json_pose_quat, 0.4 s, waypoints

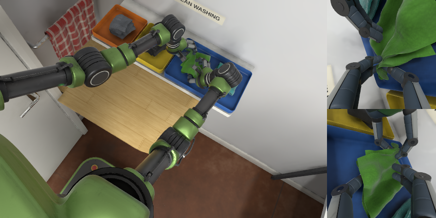R 740 -178 377, 57 56 -60, 80 -20 57, 47, tips 0 -32 146, 12 31 147, -12 31 147. L 803 -126 386, 57 -52 -64, -48 43 -77, 0, tips 0 6 142, 12 -7 145, -12 -7 145. Base. Camera 126 -247 1284, 37 9 -93, 50 -86 11
{"right": {"position": [0.740, -0.178, 0.377], "rotation": [0.003, 0.631, 0.632, 0.449], "gripper": 0.047, "thumb": [0.000, -0.032, 0.146], "index": [0.012, 0.031, 0.147], "middle": [-0.012, 0.031, 0.147]}, "left": {"position": [0.803, -0.126, 0.386], "rotation": [0.171, -0.368, 0.828, -0.388], "gripper": 0.000, "thumb": [0.000, 0.006, 0.142], "index": [0.012, -0.007, 0.145], "middle": [-0.012, -0.007, 0.145]}, "base": [0.000, 0.000, 0.000]}

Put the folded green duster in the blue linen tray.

{"right": {"position": [0.733, -0.177, 0.379], "rotation": [-0.007, 0.602, 0.668, 0.436], "gripper": 0.060, "thumb": [0.000, -0.041, 0.145], "index": [0.012, 0.036, 0.147], "middle": [-0.012, 0.036, 0.147]}, "left": {"position": [0.802, -0.127, 0.386], "rotation": [0.172, -0.367, 0.827, -0.391], "thumb": [0.000, -0.003, 0.138], "index": [0.012, 0.000, 0.142], "middle": [-0.012, 0.000, 0.142]}}
